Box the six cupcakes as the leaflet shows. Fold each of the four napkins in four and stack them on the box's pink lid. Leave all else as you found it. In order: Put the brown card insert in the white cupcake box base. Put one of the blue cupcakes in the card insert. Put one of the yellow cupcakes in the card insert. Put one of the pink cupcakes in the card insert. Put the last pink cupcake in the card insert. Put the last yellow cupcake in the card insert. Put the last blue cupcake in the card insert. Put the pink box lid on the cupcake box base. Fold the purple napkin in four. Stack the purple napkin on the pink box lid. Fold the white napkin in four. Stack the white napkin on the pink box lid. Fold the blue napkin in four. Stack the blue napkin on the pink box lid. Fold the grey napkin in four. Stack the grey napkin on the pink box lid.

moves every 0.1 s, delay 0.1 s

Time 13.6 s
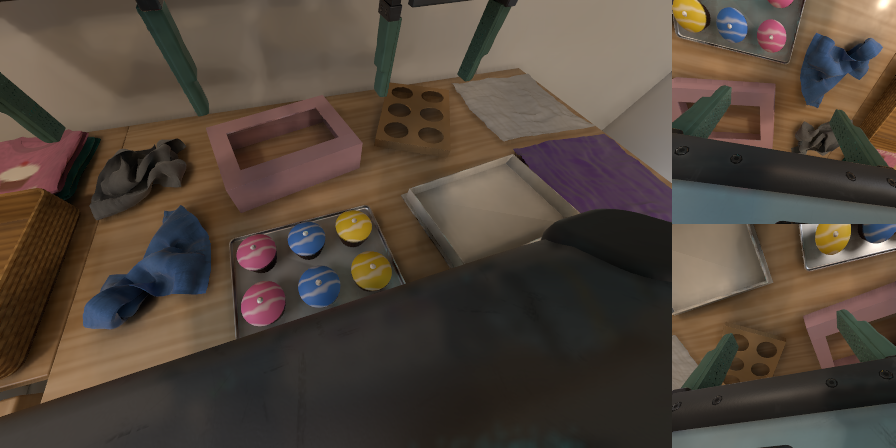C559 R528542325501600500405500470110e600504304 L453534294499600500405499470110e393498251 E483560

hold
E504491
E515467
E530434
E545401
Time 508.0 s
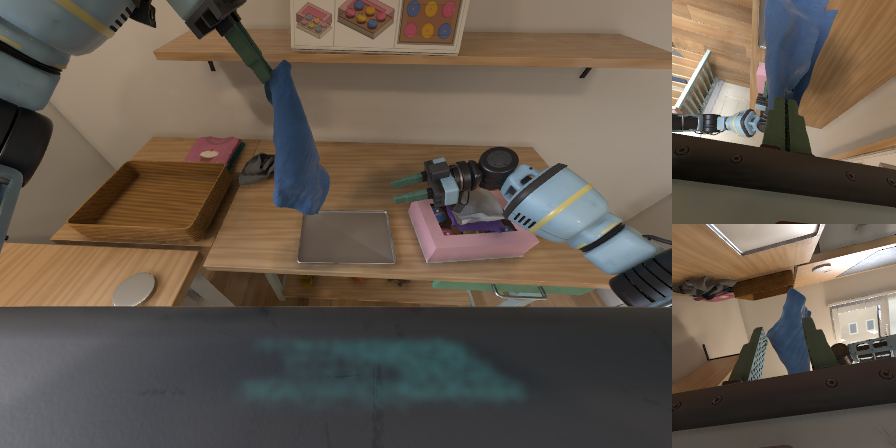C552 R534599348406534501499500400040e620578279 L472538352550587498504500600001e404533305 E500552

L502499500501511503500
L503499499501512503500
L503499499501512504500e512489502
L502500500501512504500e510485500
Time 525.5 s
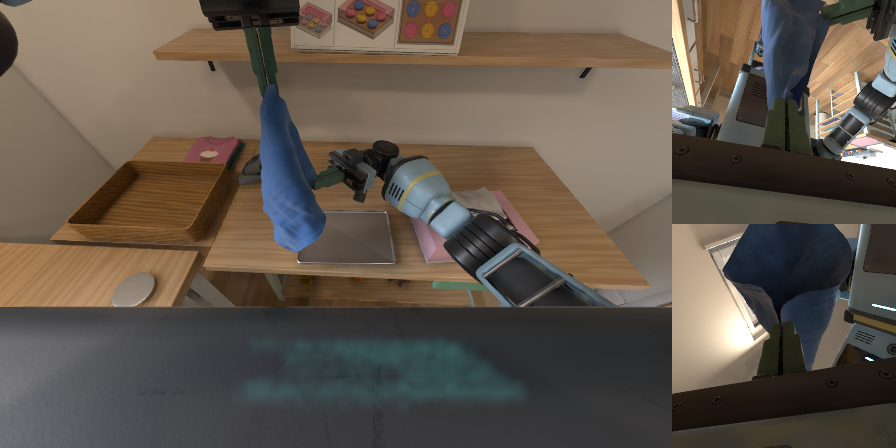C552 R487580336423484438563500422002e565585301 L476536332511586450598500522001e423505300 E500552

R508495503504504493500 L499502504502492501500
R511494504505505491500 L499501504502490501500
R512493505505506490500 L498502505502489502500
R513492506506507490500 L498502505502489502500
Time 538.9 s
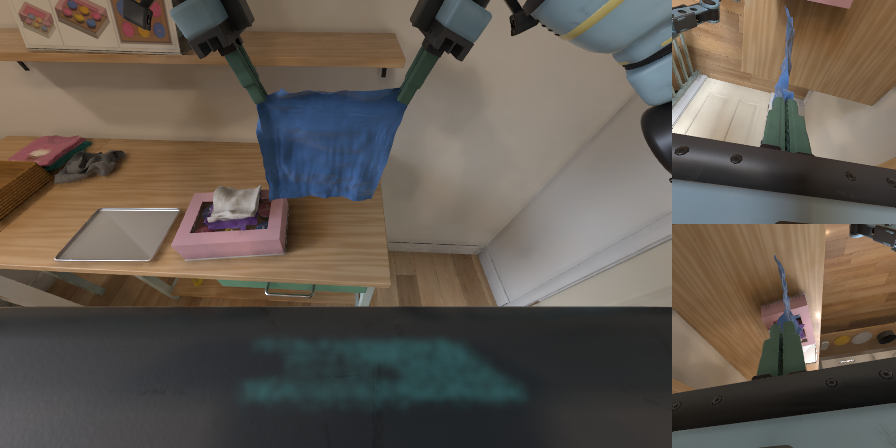C552 R527545348465594500499500400002e597528302 L467545348531595500500500600001e402500290 E500552

B500495500
B500497500
hold
hold
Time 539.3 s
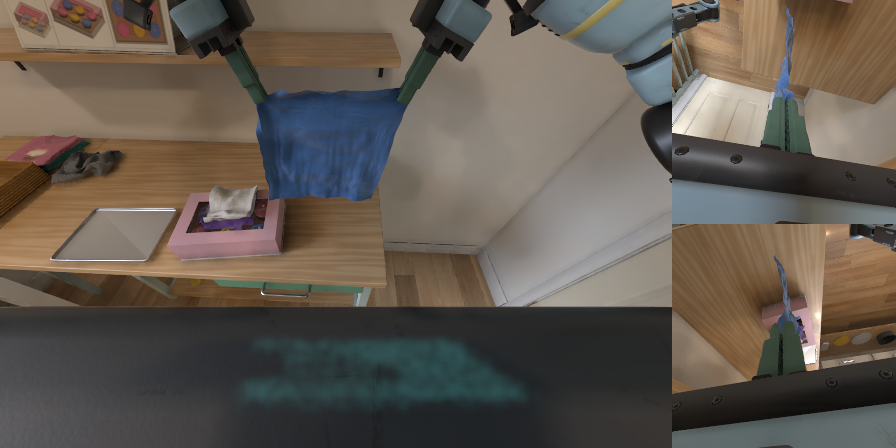C552 R527545348465594500499500400002e597528302 L467545348531595500500500600001e401500290 E500552

hold
R501501499 L501501499
R502503498 L503503498
R504507497500500499500 L504506497500500501500
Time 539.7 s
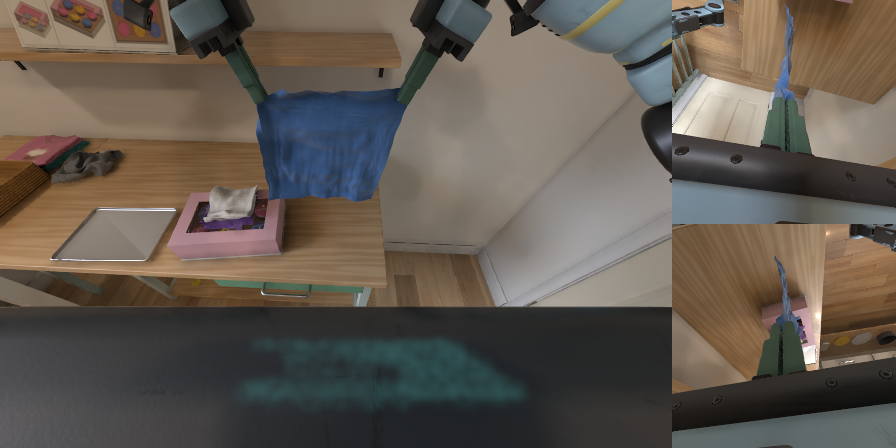C552 R528545348466594500499500400002e598529302 L468545348531595500500500600001e402500290 E500552

R506510495 L505509496500500502500
R507512494500500498500 L507512494500500503500
R508513493500500498500 L509513493500500503500
R509513492500500498500 L509513493500500503500
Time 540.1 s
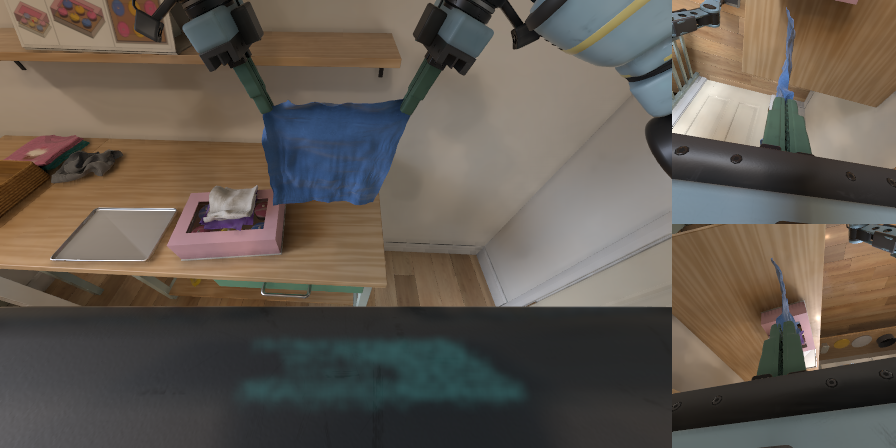C552 R530550346467595500499500400002e602532300 L470550346528596500500500600001e403500290 E500552

R509514492500500498500 L508513493500500503500
R508514493500500498500 L508513493500500502500e504497500
R508514493500500498500 L508513493500500502500
R507514492500500498500 L508513493500500503500
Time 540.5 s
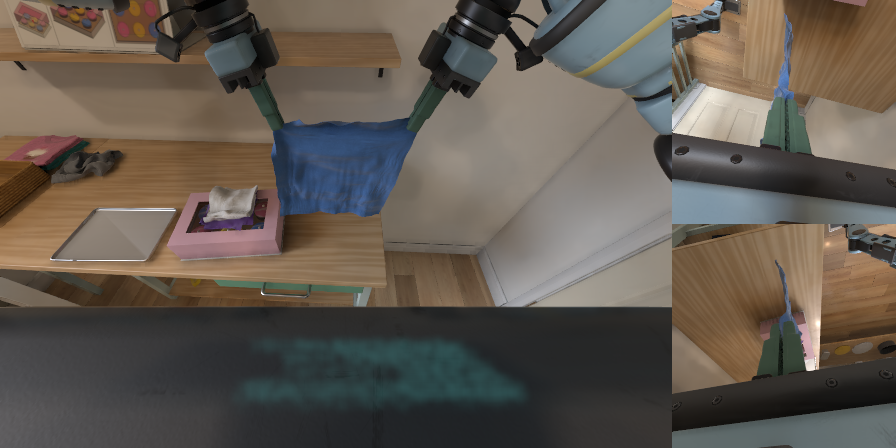C552 R534556342470595500500500400002e606535298 L474555343525597500501500600001e405500291 E500552

R506514492500500498500 L507513493500500503500
R505515493500500498500 L505515493500500502500
R503515493 L504516493500500502500
R502515493e507504495 L502515493
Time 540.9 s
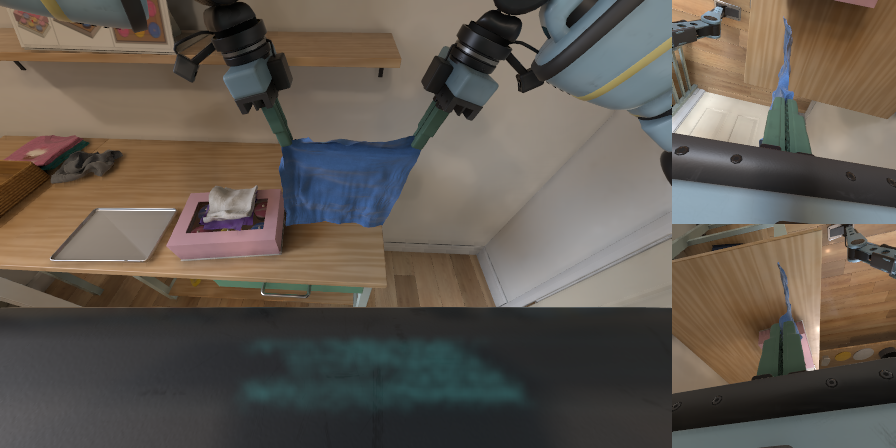C552 R536562339472596500500500400002e610538296 L477562339521598500501500600001e406500292 E500552

R501516493500500499500 L501515493500500501500
R500516493 L501516493500500501500
R500517494 L500517493e501501501
R500515495 L500516494500500501500
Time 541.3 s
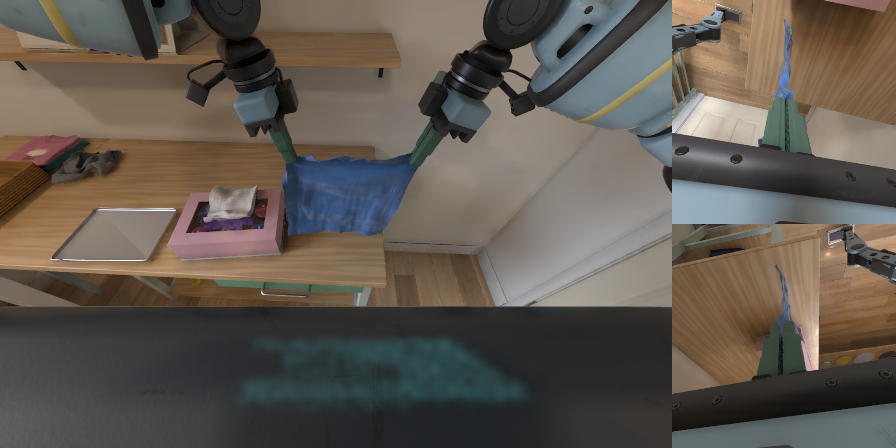C552 R536570336473596500500500400002e612541295 L478569336519598500501500600001e406501293 E500552

R500515495500500499500 L500515494
R501517497 L500517497500500501500
R500516502 L500517501500500501500
R500515507500501499500 L500515505500500501500
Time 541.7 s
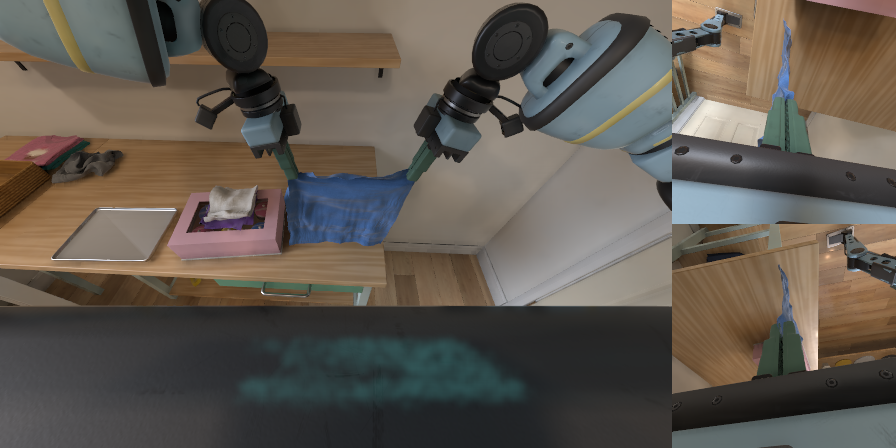C552 R536577335474597500500500400002e613544294 L478577335518598500501500600001e406503294 E500552

R500514511 L500514509500500502500
R500511512500500499500 L500512512
R501511513 L500512513e508505507
R500511513 L500511514
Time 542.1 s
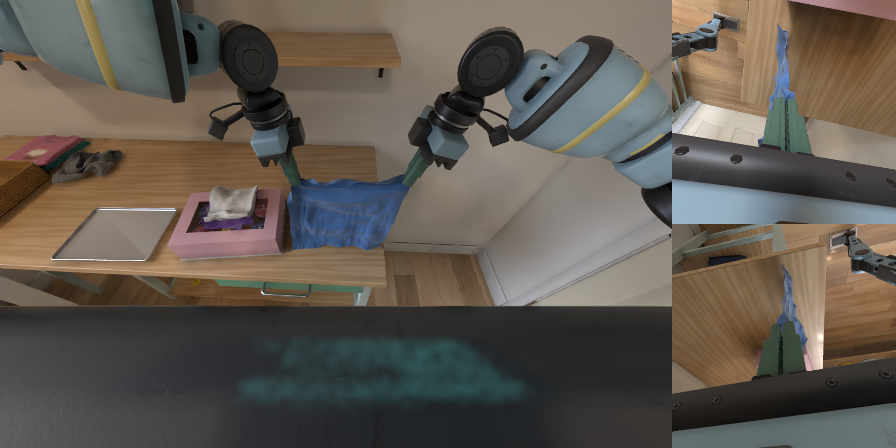C552 R536582339475597500500500400002e611547296 L477582339516599500501500600001e409506297 E500552

R500512513500500499500 L500511513500499501500
R500510514 L500510513
R500511513 L500512513
R500511513 L500512514
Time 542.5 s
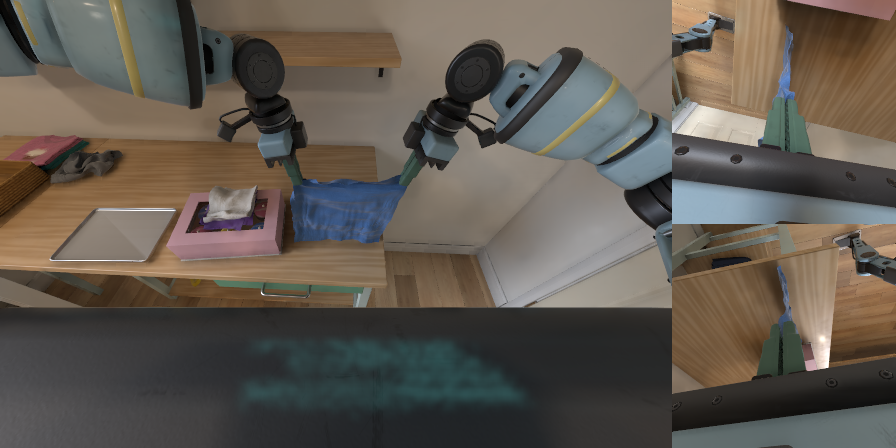C552 R536587344476597500500500400002e608549297 L477587344515599500500500600001e412510300 E500552

R500511513 L500511513
R500511513e494501503 L500511513501500501500
R500511513 L500512513
R500510514 L500511513
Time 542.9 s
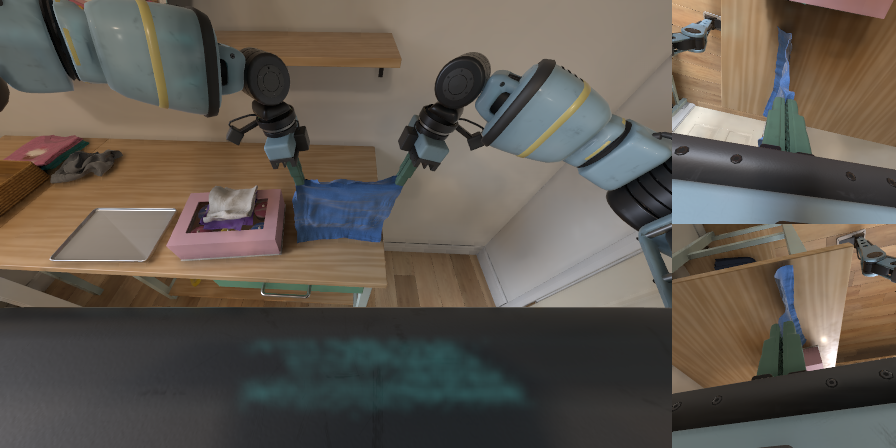C552 R536592350476597500500500400002e606550299 L478592350514599500501500600001e415514303 E500552

R501513513500500499500 L500512513
R500511513 L500511514500500501500
R500511513 L500511513e511509506
R500511513 L500512513e510509505
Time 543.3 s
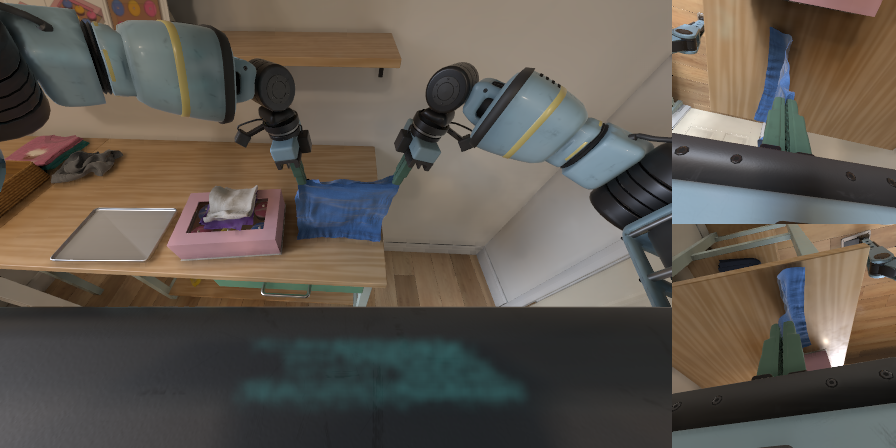C552 R537597356477597500500500400002e602552301 L478597356513599500501500600001e419519306 E500552

R500511514 L500511513e509510505
R500511514500501499500 L500512513
R500511513 L500511513500499501500
R500511513 L500512513
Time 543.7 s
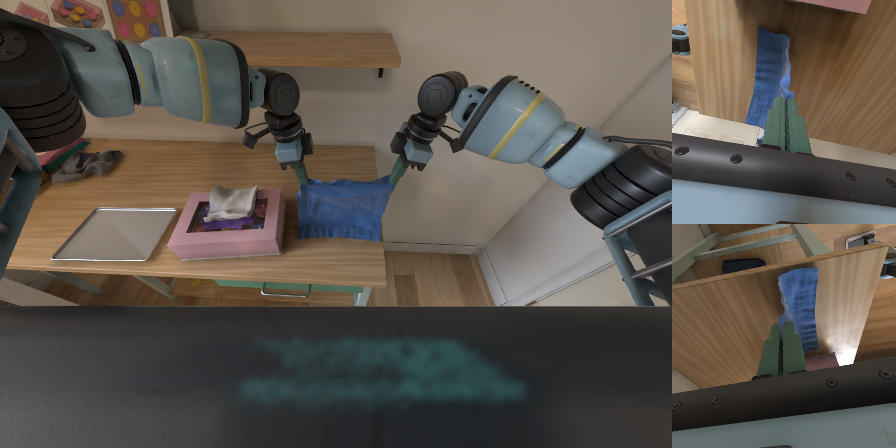C552 R537602362478597500499500400002e597554303 L478602362513599500501500600001e423524308 E500552

R501511513 L500511513
R501511513 L500511513
R500511513501500499500 L500511513
R500511513 L500512513500500501500
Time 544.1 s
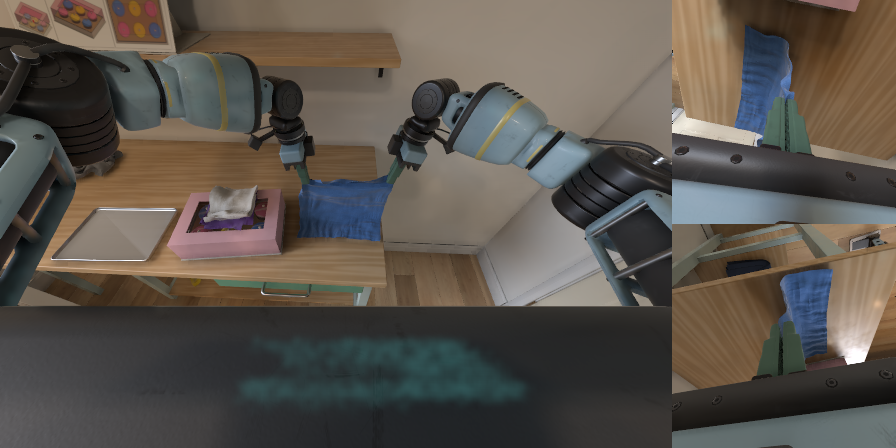C552 R537607368478598500499500400002e593556305 L478607368512599500500500600001e427531310 E500552

R500511513 L500512513
R500511514 L500512513
R500511513 L500511513
R500510512 L499510512
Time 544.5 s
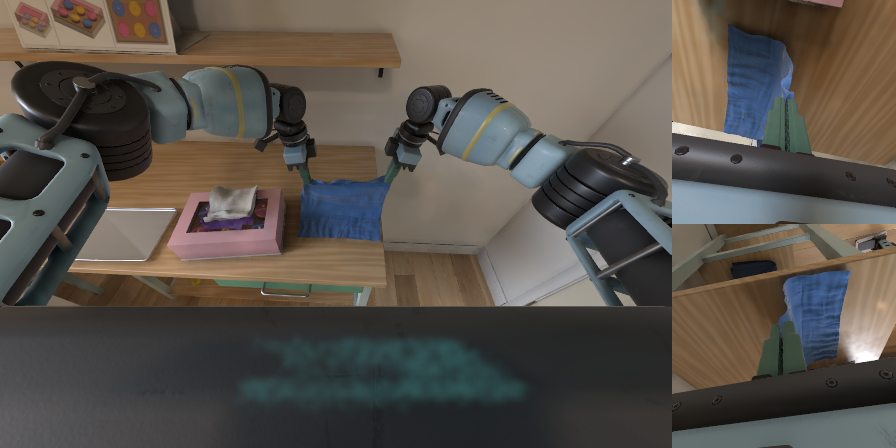C552 R537612374478598500499500400002e586557307 L478612374511599500501500600001e433538312 E500552

R500509510500500499500 L500509510500500501500
R500506507 L500506507
R500504504 L500504504
hold
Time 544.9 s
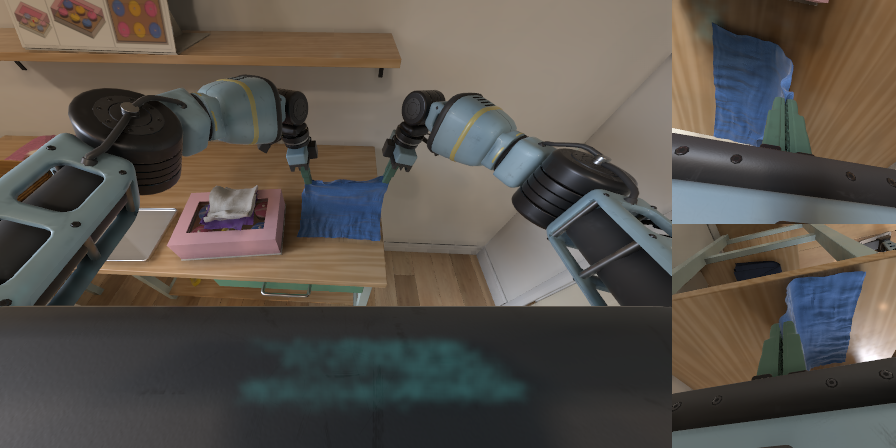C552 R537615378479598500500500400002e582558308 L478615378510599500501500600001e437542312 E500552

hold
hold
hold
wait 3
R500500499 L500500499501500500500
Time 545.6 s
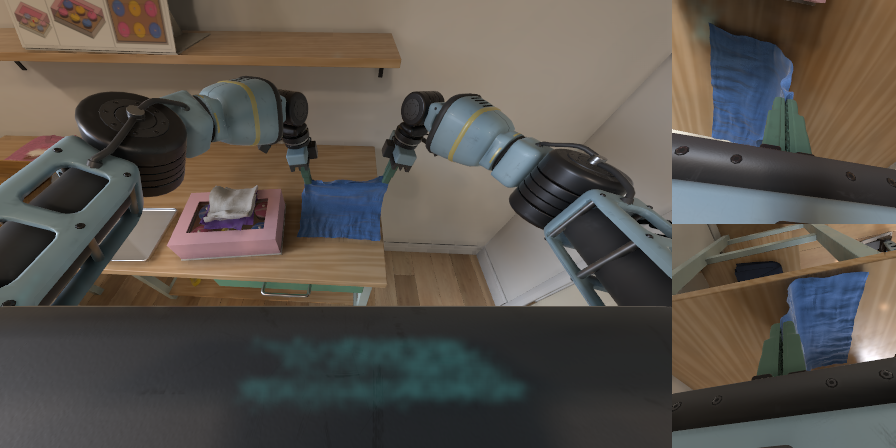C552 R537615378479598500500500400002e582558308 L478615378510599500501500600001e437542312 E500552

R500501498501500500500 L500501498
R500502495503500500500 L499502496502500501500
R499504493504501499500 L499504493504499501500e488487499
R498504491504501499500 L498504492505499501500e485485499
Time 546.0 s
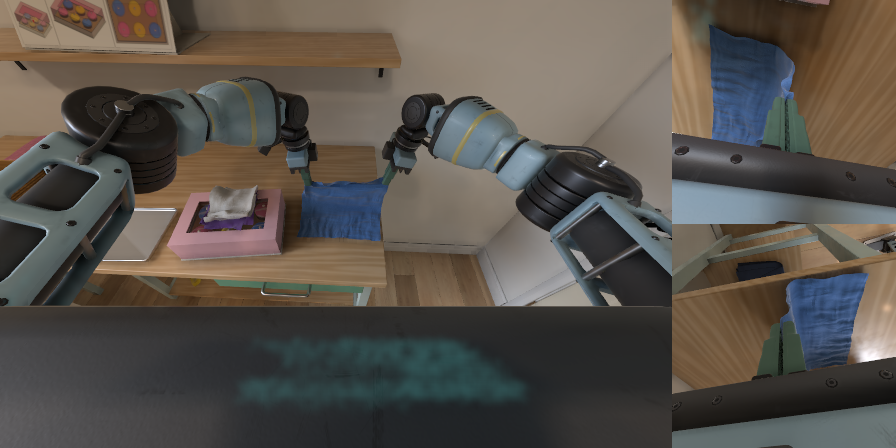C552 R536616376480598504499504400002e586559307 L478617376510599504500496600001e434539312 E500552

R498505490505500500500 L497504491505500502500e484489499
R498506489505500500500e518502494 L497506490505500502500e485492499
R499505490505500499500e516499494 L499505490506500501500e486492498
R499504490505500499500 L499504491506499501500e488493497
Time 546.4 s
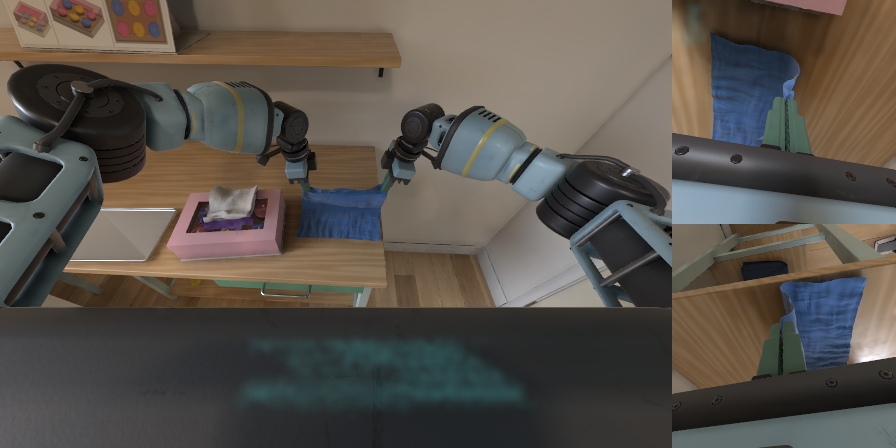C552 R535618371481597512499512401002e593560304 L477618371508599512501488599001e427534311 E500552

R498508489505500499500 L498507490505499502500e490496498
R498506490506500500500 L498506491505500502500e491496498
R498506490505500500500 L498506491506500501500e491496498
R499505490505501499500 L498506491506500501500e492496498
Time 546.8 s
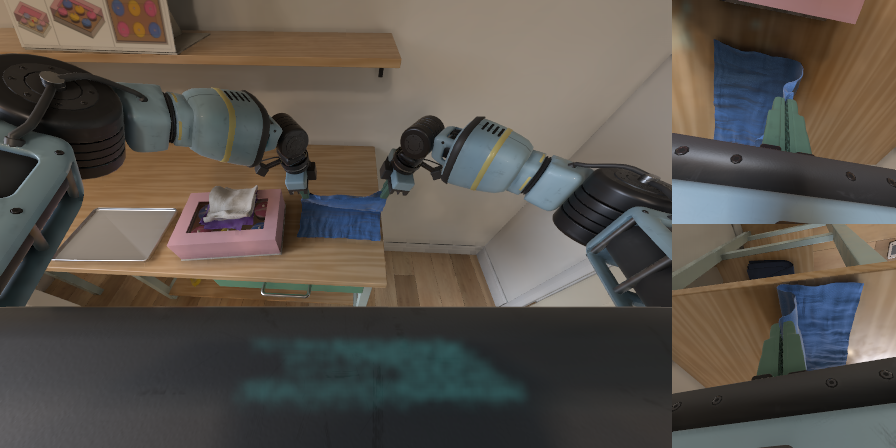C552 R535621367481596519499519402002e599561301 L476622367506598520500480598001e423533310 E500552

R498506490506501499500 L498506491505499502500e493498499
R499507490506500499500 L498507491505499502500e494499499
R499507490505500499500 L499506491506500501500e494498498
R499506491505500500500 L498505492506500501500e494499498
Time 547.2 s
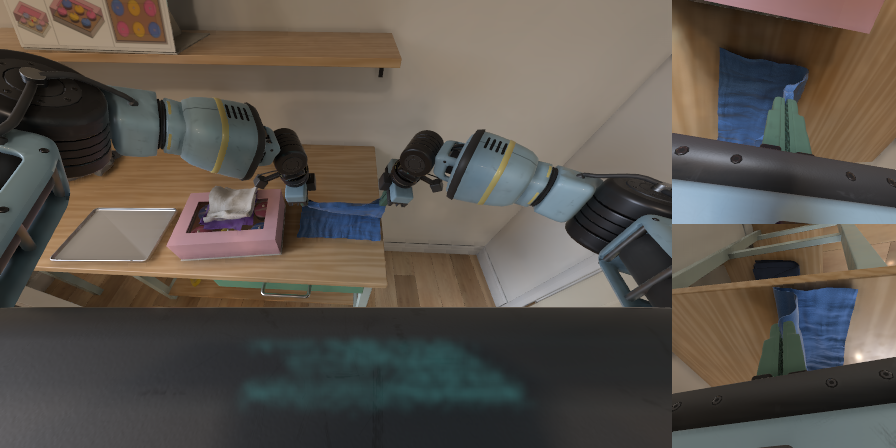C552 R534624362483595528499528404002e603563299 L475624363504596528500472596001e420532309 E500552

R498508490506500500500 L497508491506500501500e495502499
R498508491506500499500 L498509491506499502500e496504500
R498507492506500499500 L498507492506499502500e496504500
R499509492506501499500 L498509492506499501500e496507500
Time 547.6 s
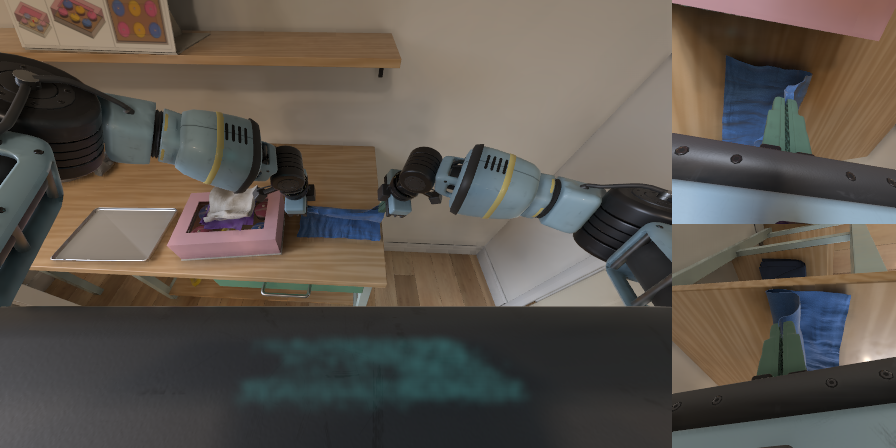C552 R533627358484592536500536407002e606565296 L474628359501593537500463593001e418533309 E500552

R499508492507501499500 L498509493507500501500e495508500
R499508492507500499500 L498508493507500501500e495509500
R499509492506500500500 L498509493506499501500e495512500
R498508493506500500500 L498508494506499501500e495513500
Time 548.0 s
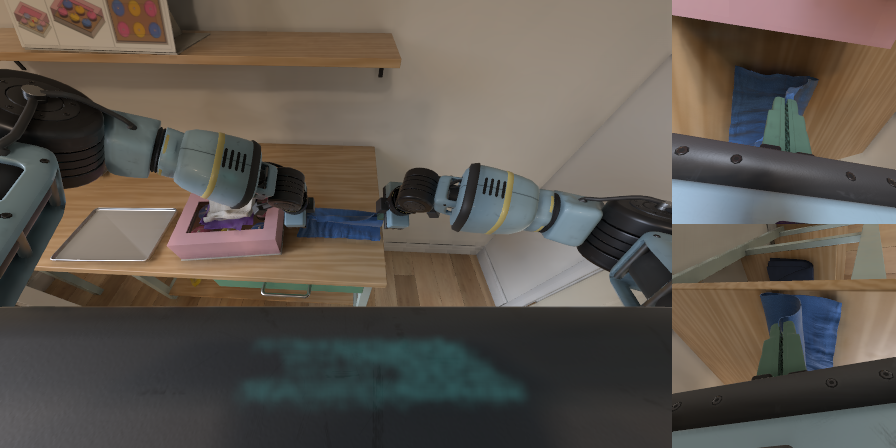C552 R532631355484588545499545411002e608568294 L474631356500589545500455589001e416537309 E500552

R498509492506500499500 L498508493506499502500e496514500
R499510492506501499500 L498510493506499502500e496516500
R500509493506501499500 L498509494507499501500e496515499
R499510493506500499500 L498510494506500500500e497513500
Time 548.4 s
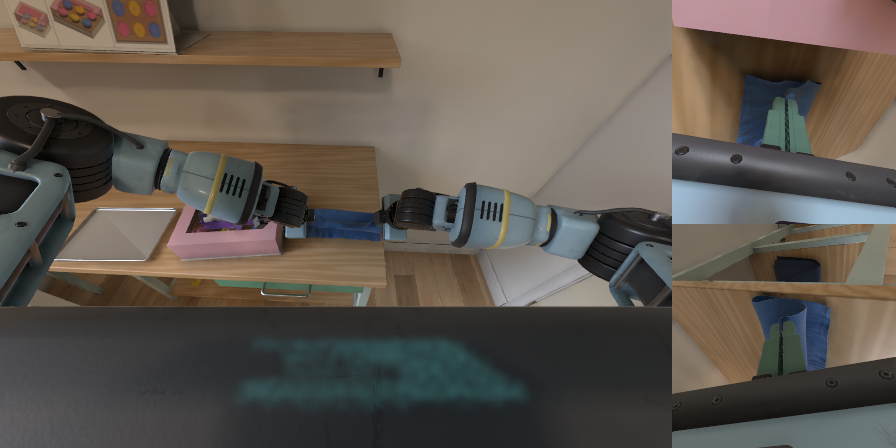C552 R532636351486583554499554416002e609572292 L473636352498584555500445584001e414544309 E500552

R499510493506500500500 L499510494506500501500e499512500
R499510494506500500500 L499510494505499501500e499515500
R499509495506500500500 L499509494506499501500e498516498
R499510494505501500500 L498510494505500501500e497518498
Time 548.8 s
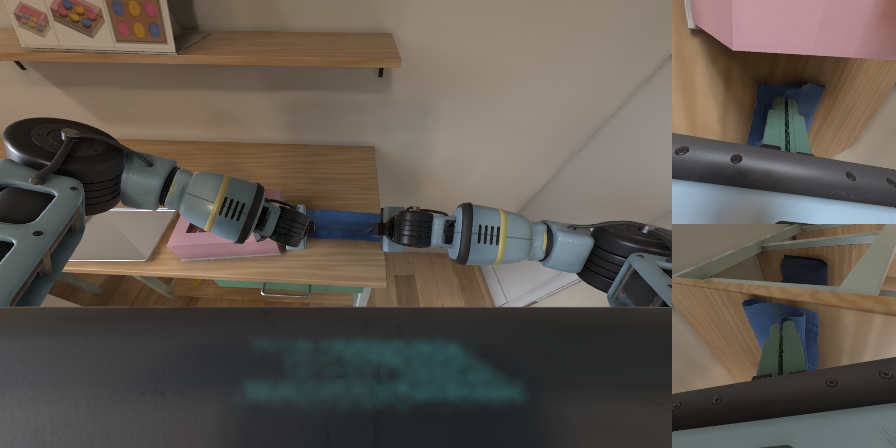C552 R531639348486579560499560420002e609577289 L473640350497580560500440580001e413550309 E500552

R499507495504501499500 L499507496504500500500e496515498
R500506496503500499500 L499506497503499500500e498511498
R500503499 L499503499
hold
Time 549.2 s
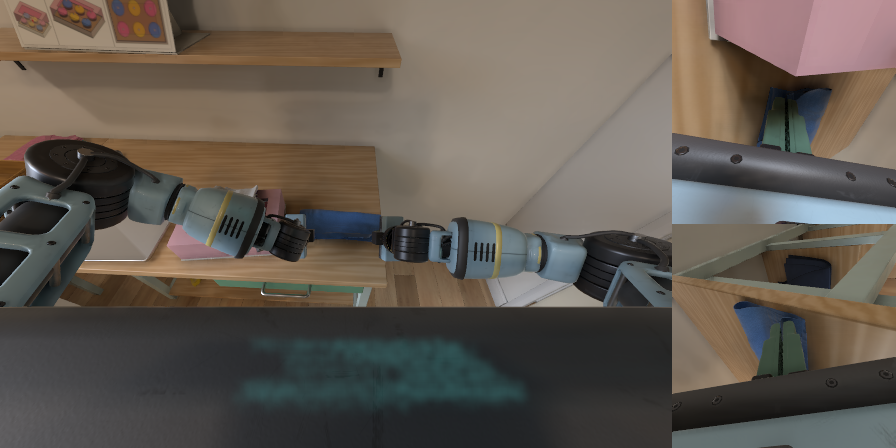C552 R531642347486576564499564423002e609579288 L472642349497577564500436577001e412555308 E500552

hold
hold
R500500500
R501500500500500500522 L500500499501500500522
R501499499 L500498499
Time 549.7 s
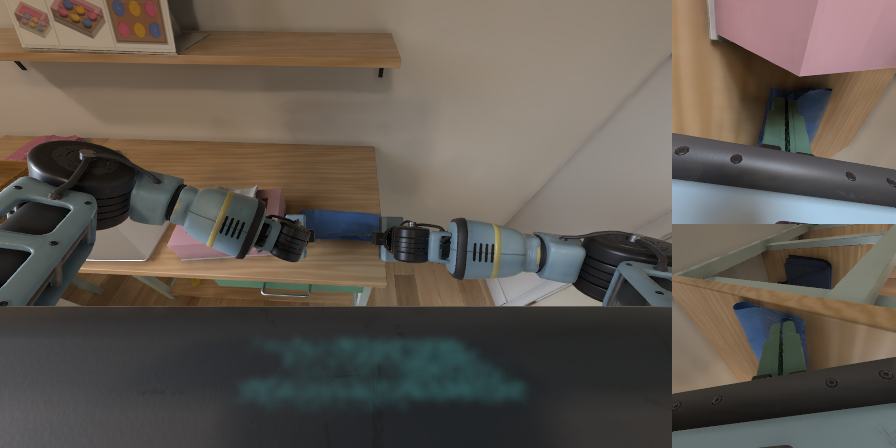C552 R531642347486576563500564423002e609579288 L472642349497577564500436577002e412555308 E500552

R500497498 L500497498
R499496497 L500498496
R499495496 L500496496
R500495495 L500495495
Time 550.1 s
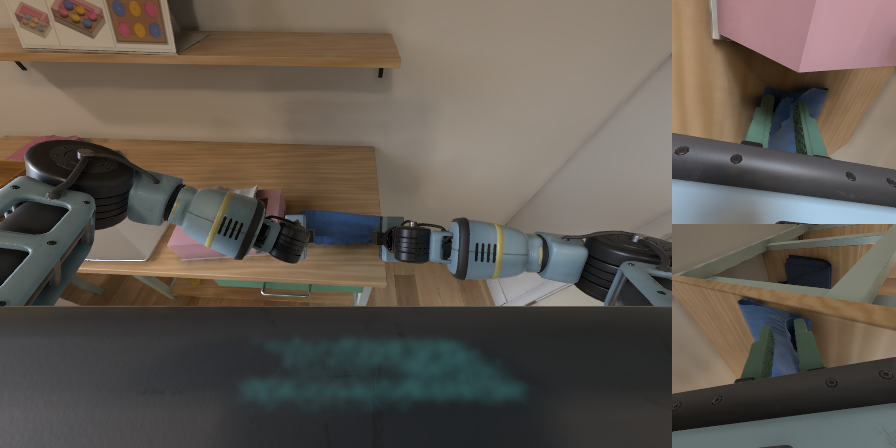C552 R531641346486576563500564423024e610579288 L472641348497576565500435576023e412554308 E500552

R500496493 L500495494
R500497492 L500497493
R500498493 L500497493
R500498493 L500498493
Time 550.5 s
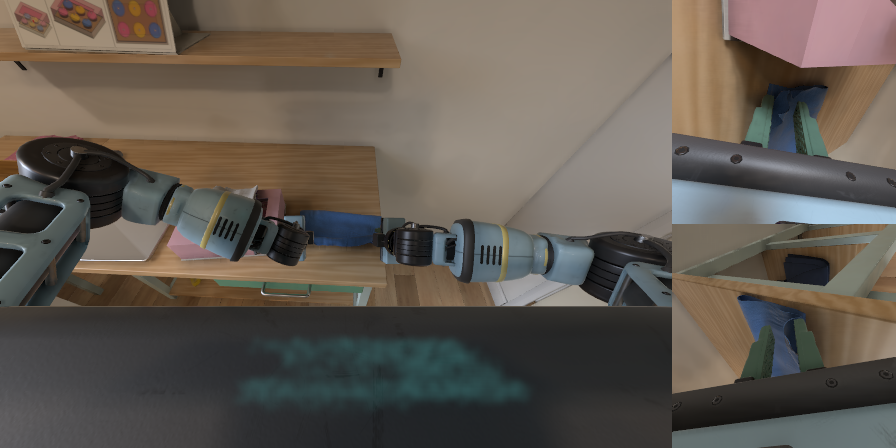C552 R531639343486576563500564423024e611579287 L472639345497576565500435576023e411554308 E500552

R500497493 L501497493
R500496494 L500496494
R500495494 L500495494
R500494495 L500494494
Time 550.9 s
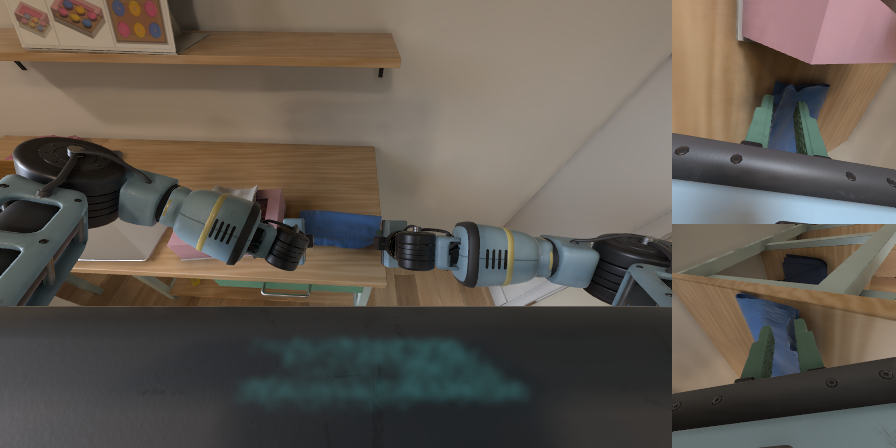C552 R531637340486576563500564423024e612579287 L472637342497576565500435576023e410553307 E500552

R500494495 L500494495
R500494495 L500494495
R500495495 L500495495
R500495496 L500496497
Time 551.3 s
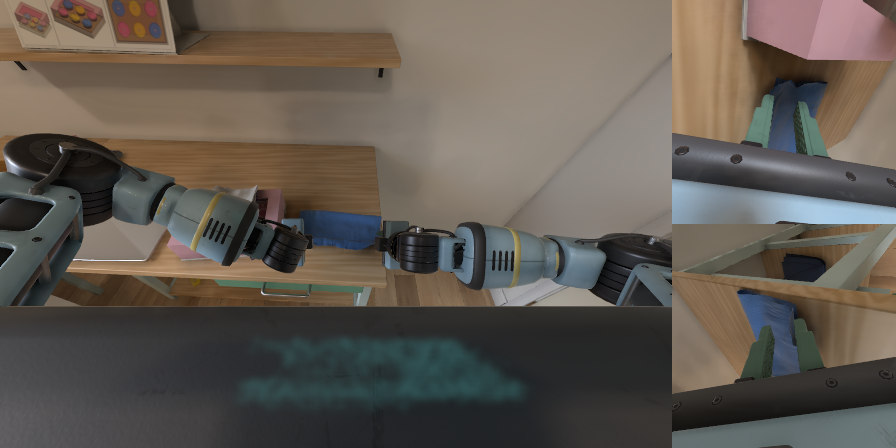C552 R531635338486576563499564423024e612578286 L472635340497576565500435576023e409552307 E500552

R500497498 L500497498
R500498499 L500498499
hold
hold
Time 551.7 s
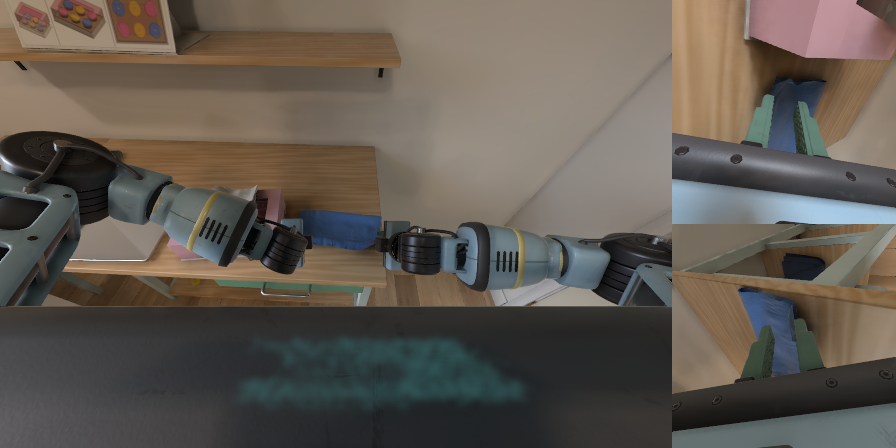C552 R531634337486576563500564423024e613578286 L472634339497576565500435576023e409551307 E500552

hold
R500499500499501501500 L500498501498501501500
R500497499498503502500 L500496501497503501500e500490501
R499494498496505503500 L501493503495505502500
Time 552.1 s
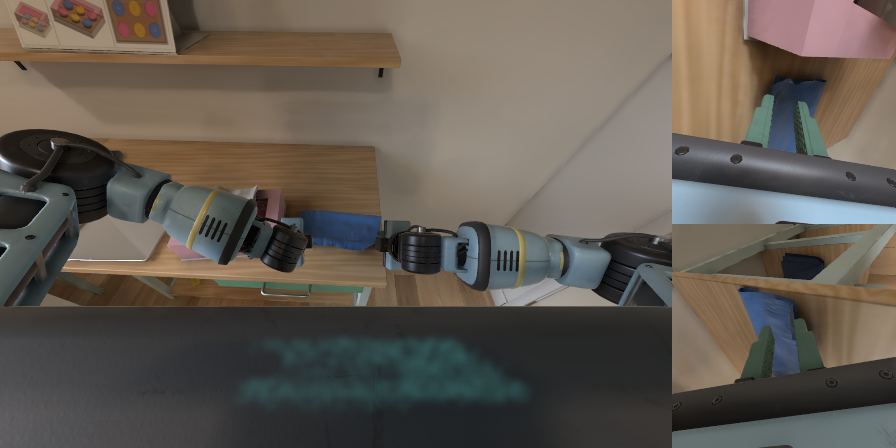C552 R531633337487577563497563422024e613577286 L472633339497578563502437578023e409549307 E500552

R498491497494506505500 L501490503492507503500
R499488497492508506500e499492504 L501486505491509504500
R499488497491510506500e499492505 L501486505490510505500
R498488496491510507500e498494504 L501486506489510505500
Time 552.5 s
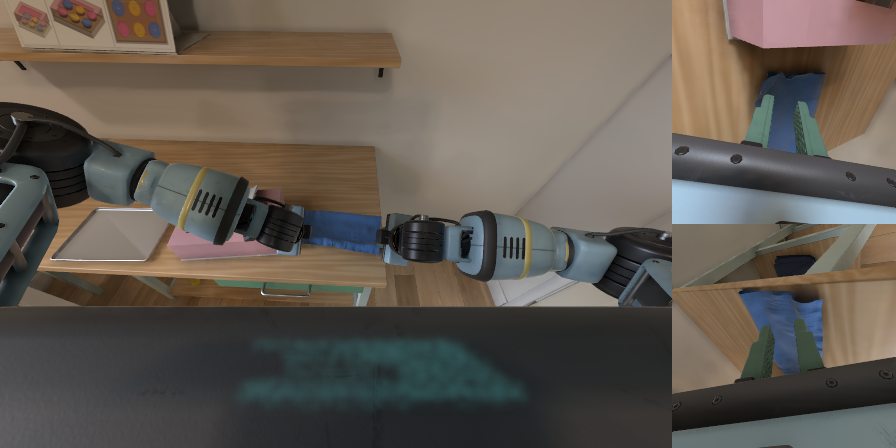C552 R530628335487582555482553417024e612575288 L473628341500585553516448584023e408540307 E500552

R498488496491510507540 L502486506488510504540
R497488497490510507540 L503486507489510504540
R495490498490510507540 L504488507489510504537
R494492499492509507527 L505490507490511503500
